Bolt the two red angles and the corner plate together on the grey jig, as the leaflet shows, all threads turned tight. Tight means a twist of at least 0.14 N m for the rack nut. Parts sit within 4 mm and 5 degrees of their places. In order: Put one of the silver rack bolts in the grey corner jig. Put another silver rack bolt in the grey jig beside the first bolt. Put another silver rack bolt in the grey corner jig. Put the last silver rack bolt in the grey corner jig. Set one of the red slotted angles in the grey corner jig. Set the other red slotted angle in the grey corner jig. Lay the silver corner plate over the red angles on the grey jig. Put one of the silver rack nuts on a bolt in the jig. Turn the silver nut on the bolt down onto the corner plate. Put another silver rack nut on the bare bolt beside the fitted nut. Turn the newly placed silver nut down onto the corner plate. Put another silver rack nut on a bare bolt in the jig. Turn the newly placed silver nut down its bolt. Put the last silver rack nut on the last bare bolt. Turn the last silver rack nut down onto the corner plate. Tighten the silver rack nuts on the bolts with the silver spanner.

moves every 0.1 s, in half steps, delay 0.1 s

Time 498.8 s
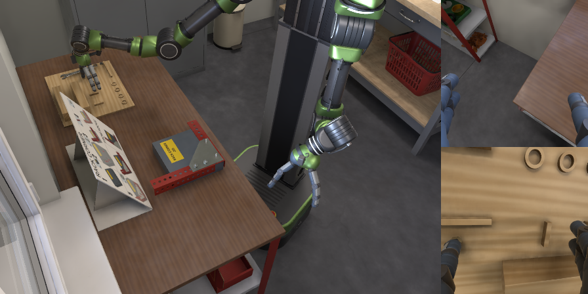C548 R373795607512598485559481421126t500425646i512574647m488574646e463742605 L569758435473577442416511553126t500575645i512426647m488426647e612769523

R486498490
R486498490
R488498489t500501500
hold
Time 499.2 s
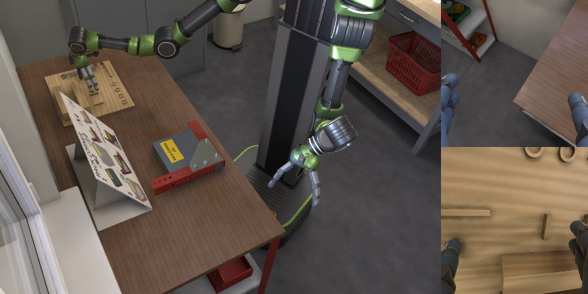C548 R370795605511598485559481421126t500425646i512574647m488574646e461740604 L569758435473577442416511553126t500575645i512426647m488426647e612769523

R496498495
R499494498
R500488500
R503476501t500500499
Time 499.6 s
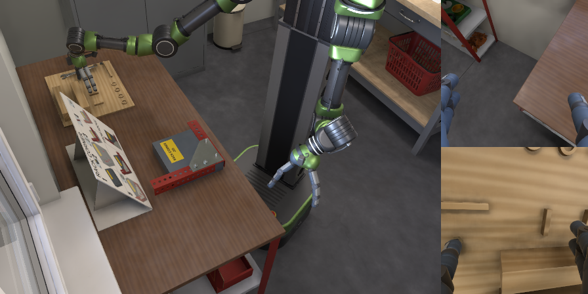C548 R369795604512598485559481421126t500426646i512574647m488574646e459738603 L569758435473577442416511553126t500575645i512426647m488426647e612769523

R503464501
R504468501t500499500
hold
hold
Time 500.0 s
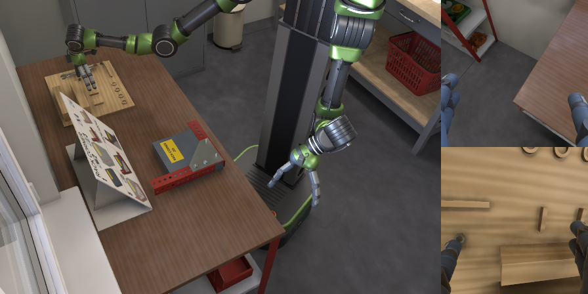C548 R369791604512598484559481421126t500425645i512574647m488574646e459738603 L569758435473577442416511553126t500575645i512426647m488426647e612769523

R502494499
hold
hold
hold
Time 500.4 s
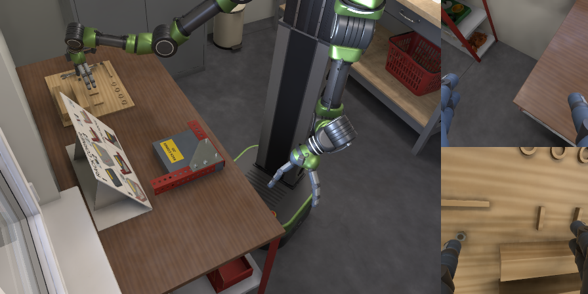C548 R369790604512598484559481421126t500425646i512574647m488574646e459738603 L569758435473577442416511553126t500575645i512426647m488426647e612769523

hold
R506484506
R512472517498502501500
R530466545499506503500
R546470575499510504500
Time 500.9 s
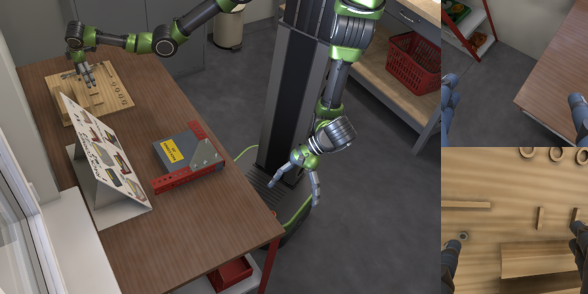C548 R369789605512598484559481421126t500425646i512574647m488574646e459738604 L569758435473577442416511553126t500575645i512426647m488426647e612769523

R562480599501514504500
R571490613501516502500
R572502617499514498500
R568516610499514496500
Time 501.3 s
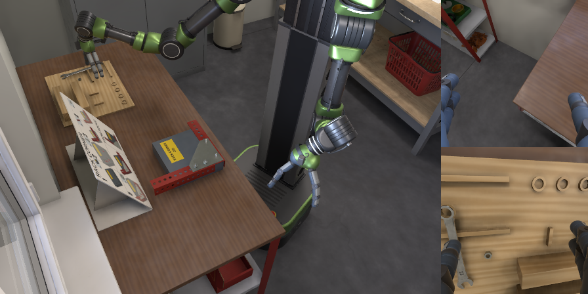C548 R378786619508598483553482417126t500425646i512574647m488574646e466745609 L569758435473577442416511553126t500575645i512426647m488426647e612769523

R553528584499510496500
R535536554501508496500
R520528527
hold
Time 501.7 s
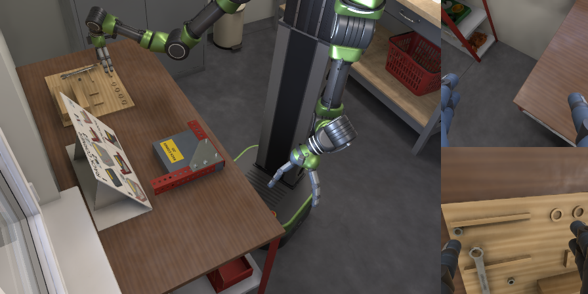C548 R385790632509598482548480415126t500425646i512574647m488574646e472750615 L569758435473577442416511553126t500575645i512426647m488426647e612769523

R506506504
hold
hold
hold
R500506500
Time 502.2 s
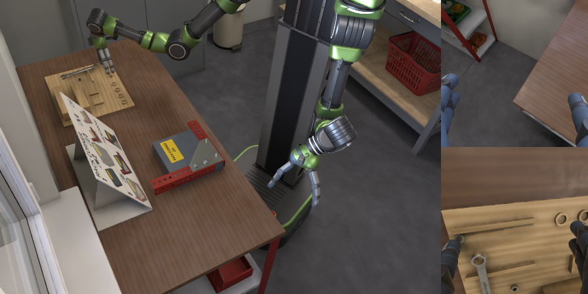C548 R386791633510598483547480414126t500425646i512574647m488574646e472750615 L569758435473577442416511553126t500575645i512426647m488426647e612769523

R500512500501500502500
R500518500
R502516499
R502514499
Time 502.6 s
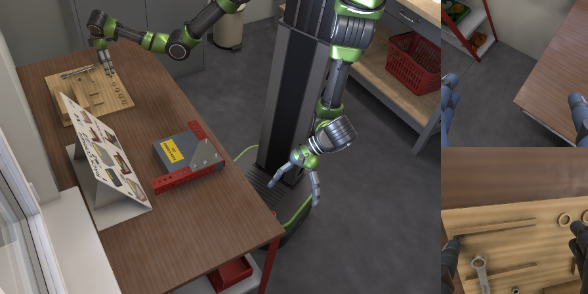C548 R385793633510598483548480414126t500425646i512574647m488574646e473751615 L569758435473577442416511553126t500575645i512426647m488426647e612769523

R502508499
R502506499
hold
hold
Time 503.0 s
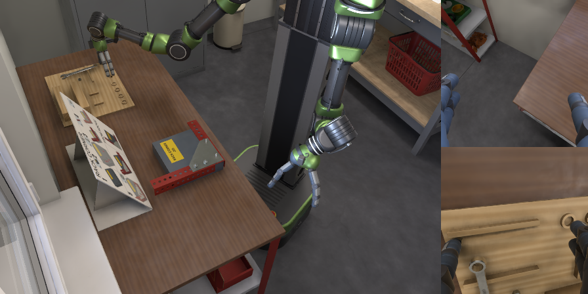C548 R385795633509598483548481414126t500425646i512574647m488574646e473751615 L569758435473577442416511553126t500575645i512426647m488426647e612769523

hold
R504500494
R507500489
R507500483
R508498480
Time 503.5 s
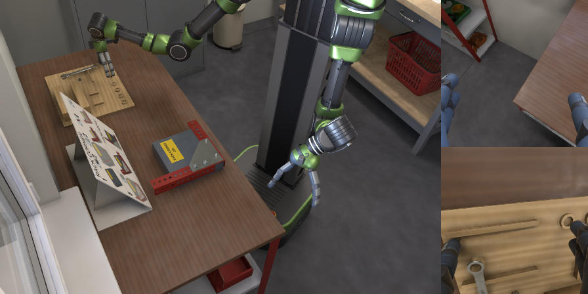C548 R386795632509598483548481414126t500424645i512574647m488574646e473751615 L569758435473577442416511553126t500575645i512426647m488426647e612769523

R508498479t500501500
R508498480
R506498481
R506498481
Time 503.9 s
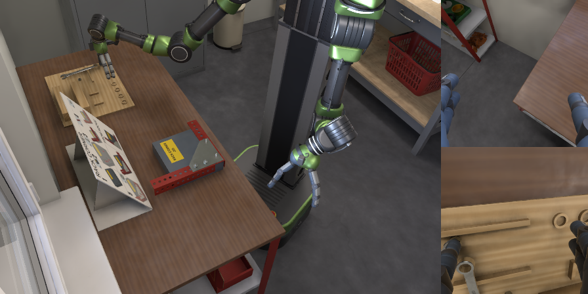C548 R386795629509598483548481414126t500425645i512574647m488574646e474752614 L569758435473577442416511553126t500575645i512426647m488426647e612769523

R506498481
R506500481
R508500479
R508498479
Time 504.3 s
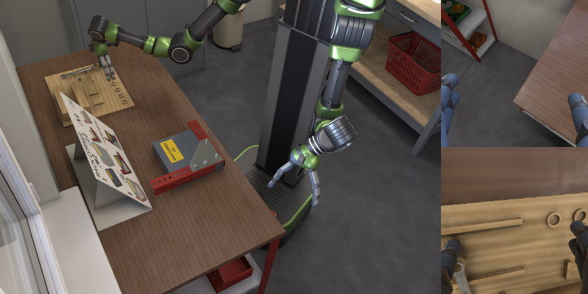C548 R387795626509598483548481414126t500425645i512574647m488574646e475753613 L569758435473577442416511553126t500575645i512426647m488426647e612769523

R508498479
R506498481
R506498481
R506498481
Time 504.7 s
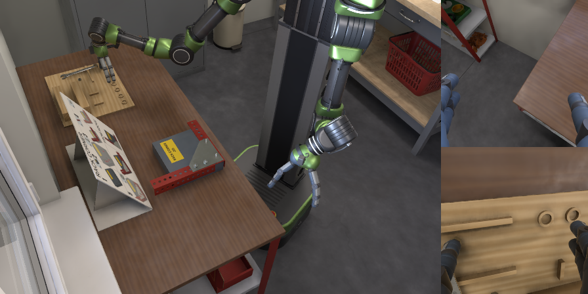C548 R388795623509598483548481414126t500425645i512574647m488574646e476753611 L569758435473577442416511553126t500575645i512426647m488426647e612769523

R508498480
R508500480
R508500480t500501501
R508498480
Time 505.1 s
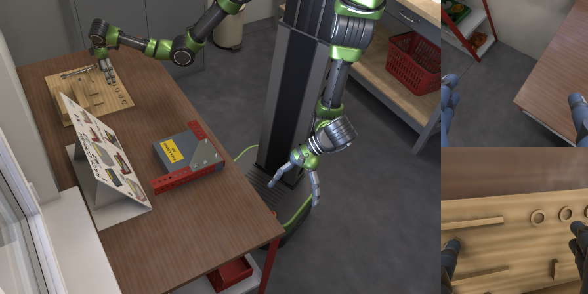C548 R389795620509598483548481414126t500425645i512574647m488574646e477754610 L569758435473577442416511553126t500575645i512426647m488426647e612769523

R508498480
R506498481
R506500479
R506500479
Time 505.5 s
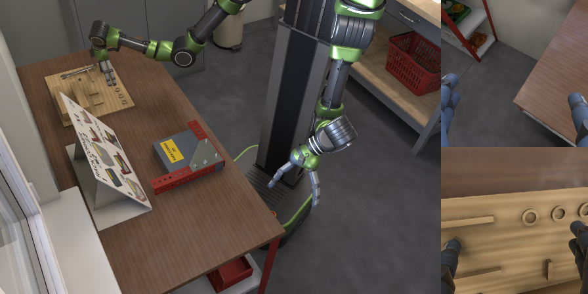C548 R389795617509598483548481414126t500425646i512574647m488574646e477754609 L569758435473577442416511553126t500575645i512426647m488426647e612769523

R506500479
R506500481t500502500
R506498481
R508498480
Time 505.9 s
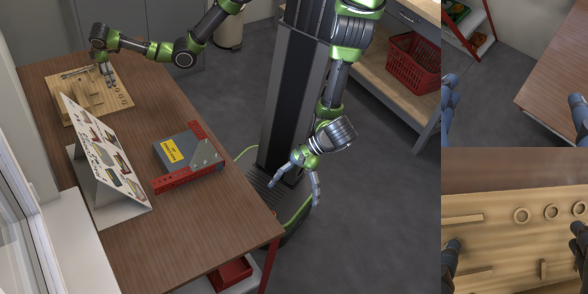C548 R390795614509598483548481414126t500425646i512574647m488574646e478755608 L569758435473577442416511553126t500575645i512426647m488426647e612769523

R508498480
R508498480
R506498481
R506500481t500499500
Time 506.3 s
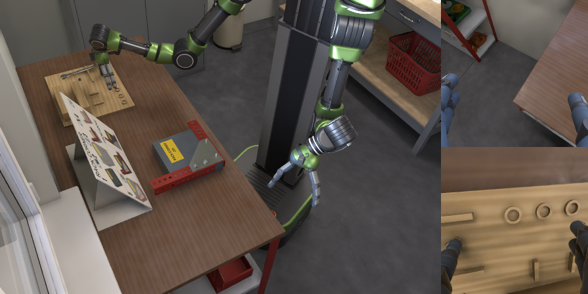C548 R391795611509598483548481414126t500426645i512574647m488574646e479755607 L569758435473577442416511553126t500575645i512426647m488426647e612769523

R506500485
hold
R503494497
R502488499
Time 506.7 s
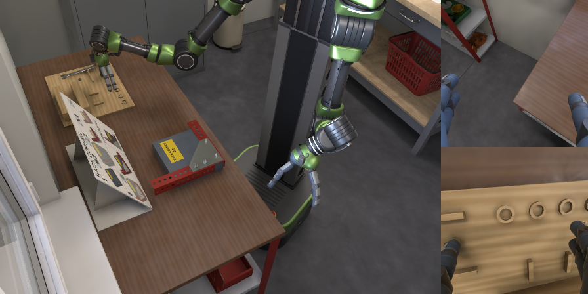C548 R391795609509598483548481414126t500424645i512574647m488574646e479756606 L569758435473577442416511553126t500575645i512426647m488426647e612769523

R502474499
R502464499
R503468501
hold
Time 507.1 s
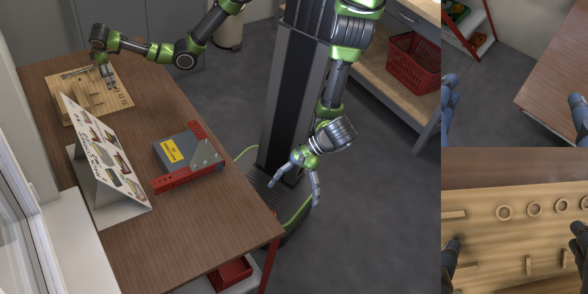C548 R391792609509598483548481414126t500425645i512574647m488574646e479755606 L569758435473577442416511553126t500575645i512426647m488426647e612769523

R503490501
hold
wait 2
R489492504501494502500t500509500i500492500m500491500
R473488507501488504500t500512500i500488500m500488500
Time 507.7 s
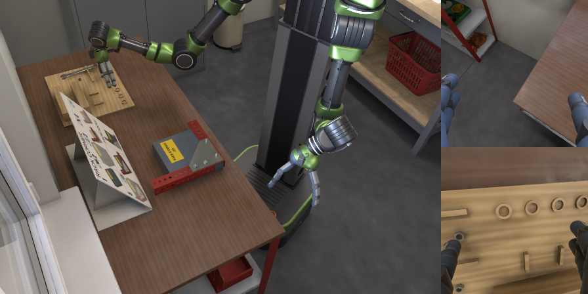C548 R391790609509598483548481414126t500425645i512574647m488574646e478755606 L569758435473577442416511553126t500575645i512426647m488426647e612769523

R451488512503476509500t500511500i500489500m500489500
R438490516506468513500t500511500i500489500m500489500
R430494519507460515500t500511500i500489500m500489500
R428494519509456514500t500511500i500489500m500489500
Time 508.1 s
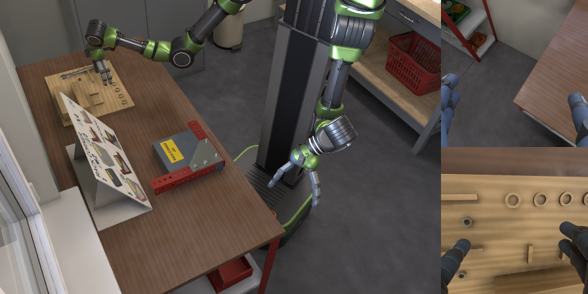C548 R386789610508599485556483419104t500439646i512560647m488560647e475753606 L569758435473577442416511553126t500575645i512426647m488426647e612769523

R430496519509452514500t500511500i500489500m500489500
R430496519509450514500t500511497i500489497m500489496
R430498519510450511500t500511493i500489493m500489492
R430498517510450511500t500512487i500488487m500487486
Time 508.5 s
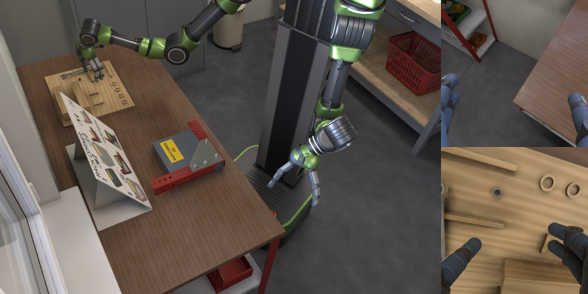C548 R374789613504599491575491434076t500453645i512546646m488546646e470749607 L569758435473577442416511553126t500575645i512426647m488426647e612769523

R428506518511452509500t500512486i500488486m500488487
R428514518511454507500t500511491i500489491m500489492
R442526515508462506500t500511496i500490496m500490497
R459532511506470504500t500510499i500491499m500489499
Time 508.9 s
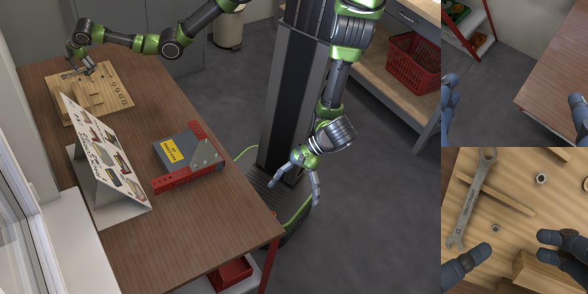C548 R365790615502600496588497453047t500466632i512532633m488531632e464743608 L569758435473577442416511553126t500575645i512426647m488426647e612769523

R481526506t500510499i500491499
R492514503t500504498i500497499m500498499
R500504500501496502500t500503500i500497500m500497500
R502500499t500501500i500499500m500499500
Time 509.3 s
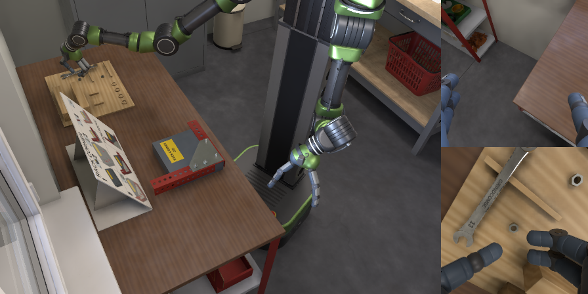C548 R358794617501600500594499467024t500479629i512521630m488520630e461740609 L569758435473577442416511553126t500575645i512426647m488426647e612769523

Rt500504498i500497499m500497499
Rt500503500i500497500m500497500
Rt500502500i500499500m500499500
Rt500504498i500497499m500497499
Rt500501500i500499500m500499500
Rt500503499i500497499m500497499
Rt500499501i500500501m500500501
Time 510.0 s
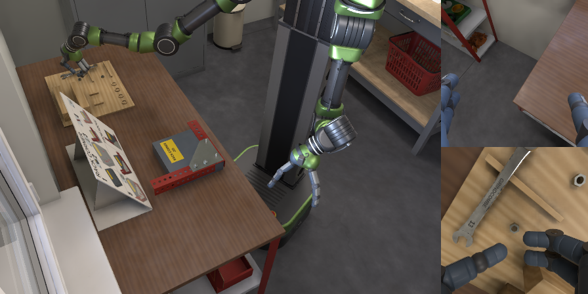C548 R358795617500600500595500468014t500485628i512516630m488516630e461740609 L569758435473577442416511553126t500575645i512426647m488426647e612769523

Rt500502499i500498499m500498499
Rt500498502i500500501m500501501
hold
Rt500498501m500501501
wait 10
R503508501
R504518501
R504532501
R504538501
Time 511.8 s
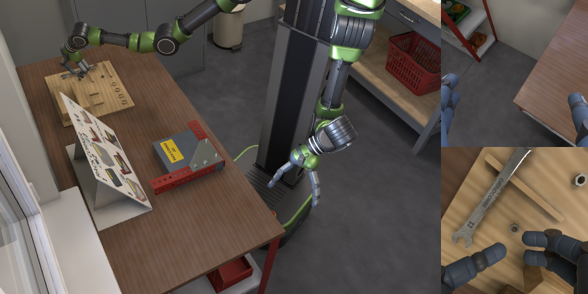C548 R358796617500600500595500468016t500483629i512516631m488516630e461740609 L569758435473577442416511553126t500575645i512426647m488426647e612769523

R503538501
R503532501
R503520501
hold
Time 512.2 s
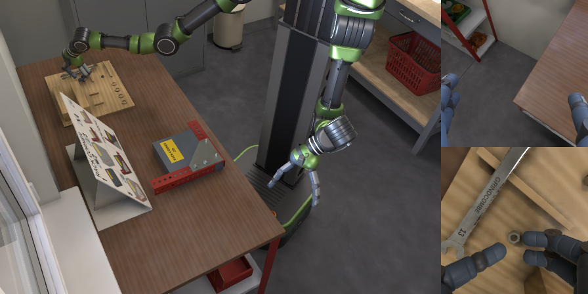C548 R358802617500600500595500468016t500483629i512516631m488516630e461740609 L569758435473577442416511553126t500575645i512426647m488426647e612769523

R502502499
hold
hold
Rt500504500i500496500m500496500
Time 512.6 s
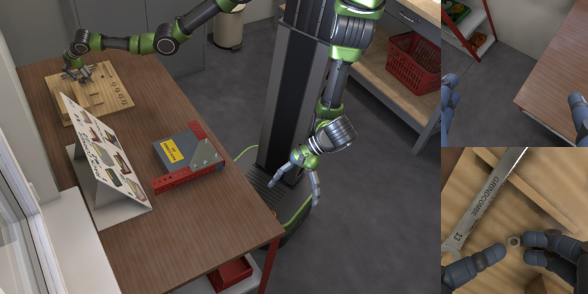C548 R358803617500600500595500468016t500483629i512516631m488516630e461740609 L569758435473577442416511553126t500575645i512426647m488426647e612769523

Rt500505500i500495500m500495500
Ri500495500m500495500
Rt500505500i500495500m500495500
Rt500505500i500495500m500495500
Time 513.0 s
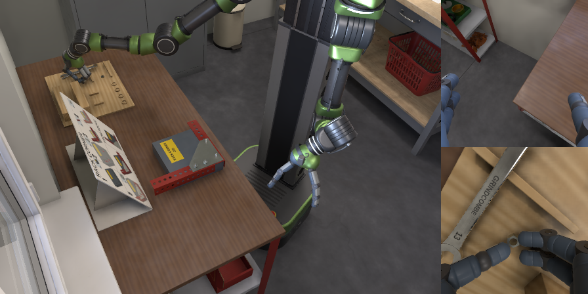C548 R358803617500600500595500468007t500487629i512512631m488511631e461740609 L569758435473577442416511553126t500575645i512426647m488426647e612769523

Rt500499500i500500499m500495500
Rt500498500i500500499m500495500
Rt500502499i500497498m500500499
Rt500505498i500496499m500500499
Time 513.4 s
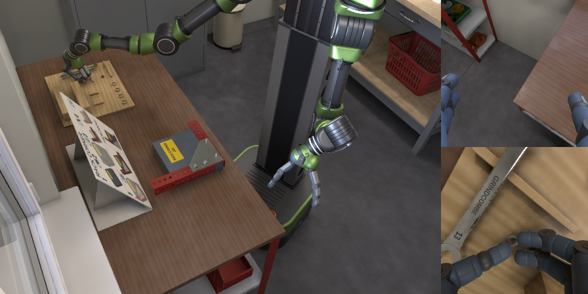C548 R358803617500600500595500468003t500488629i512511631m488506631e461740609 L569758435473577442416511553126t500575645i512426647m488426647e612769523

hold
hold
Rt500504498i500495498m500499499
hold
Rt500505497i500494497m500498499
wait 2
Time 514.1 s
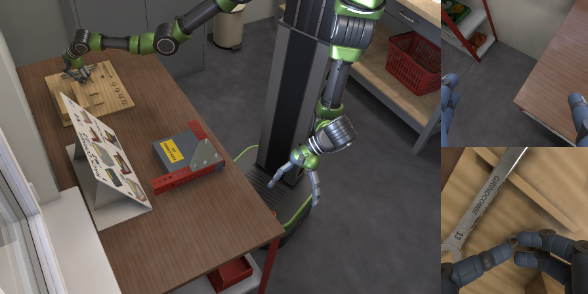C548 R358803617500600500595500468001t500490629i512511631m488505629e461740609 L569758435473577442416511553126t500575645i512426647m488426647e612769523

R504486501
R504470501501498502500
R505436496497496505500
R510404491497492511500
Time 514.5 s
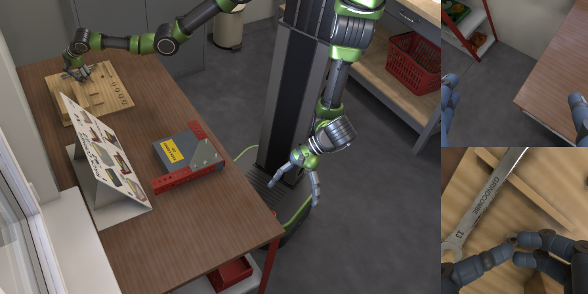C548 R358802617500600500595500468000t500490629i512511631m488505629e461740609 L569758435473577442416511553126t500575645i512426647m488426647e612769523

R522380476496490520500
R537372458495490529500
R558386432495492537500
R574408410494494546500
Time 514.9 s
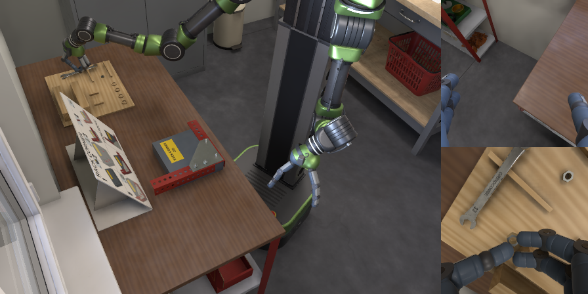C548 R360785613489599498596510472000t500490629i512511631m488504629e467746609 L569758435473577442416511553126t500575645i512426647m488426647e612769523

R586440391494494551500
R593464381494494551500
R596484376491494549500
R598494375492494545500
